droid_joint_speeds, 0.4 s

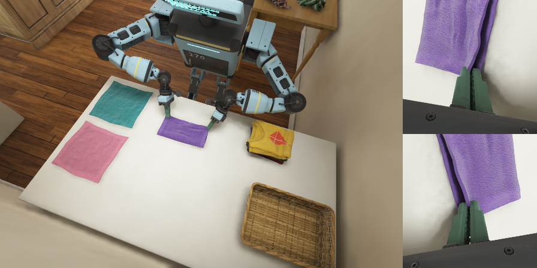R joints 118 40 -120 136 29 -66 21, 427 -112 27, 54 24 -81, 83 -1 55, 4. L joints 89 53 -90 138 29 -68 -3, 423 132 26, 53 -30 -80, -83 0 -55, 3. Torso joints 393. Base. Camera 962 215 969, -45 -10 -88, -31 95 5

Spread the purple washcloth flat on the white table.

[0.01, 0.01, 0.01, 0.06, 0.01, -0.04, 0.01, 0.79, 0.00, 0.01, 0.01, 0.06, 0.01, -0.04, 0.02, 0.79, 0.000, 0.000, 0.000, 0.000]
